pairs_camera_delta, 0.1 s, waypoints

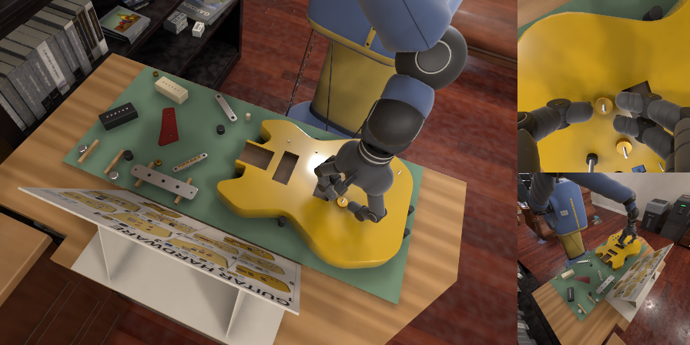R 180 60 739, -8 52 85, -64 -68 35, 23, tips 0 -24 158, 15 22 160, -15 22 160. Base. Camera 716, 8 -52 -85

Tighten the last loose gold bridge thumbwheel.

position x=+0 y=+4 z=+7 rotation rx=-0.1 ry=+0.2 rz=+0.1 grip=-11 thumb thumb_x=+0 thumb_y=+7 thumb_z=-3 index index_x=+0 index_y=-5 index_z=-3 middle middle_x=+0 middle_y=-6 middle_z=-3 | base forward=+0 left=+0 turn_left=+0.0
